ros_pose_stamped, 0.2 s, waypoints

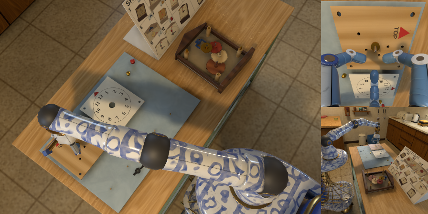R 660 218 91, 0 0 -100, 86 -51 0, 36, tips 0 -26 132, 22 13 132, -23 13 132. Base. Camera 209 279 1213, 22 -28 -93, -82 -57 -3
pose: {position: {x: 0.6600, y: 0.2177, z: 0.0909}, orientation: {x: 0.870, y: 0.493, z: -0.002, w: 0.001}}
gripper: {position: 0.0359}
thumb: {thumb_x: 0.0000, thumb_y: -0.0260, thumb_z: 0.1323}
index: {index_x: 0.0222, index_y: 0.0128, index_z: 0.1322}
middle: {middle_x: -0.0227, middle_y: 0.0130, middle_z: 0.1322}
base: {forward: 0.0000, left: 0.0000, turn_left: 0.000}

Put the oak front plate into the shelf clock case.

pose: {position: {x: 0.6625, y: 0.2272, z: 0.0778}, orientation: {x: 0.871, y: 0.492, z: 0.002, w: -0.001}}
gripper: {position: 0.0354}
thumb: {thumb_x: 0.0000, thumb_y: -0.0260, thumb_z: 0.1322}
index: {index_x: 0.0223, index_y: 0.0128, index_z: 0.1321}
middle: {middle_x: -0.0228, middle_y: 0.0130, middle_z: 0.1321}
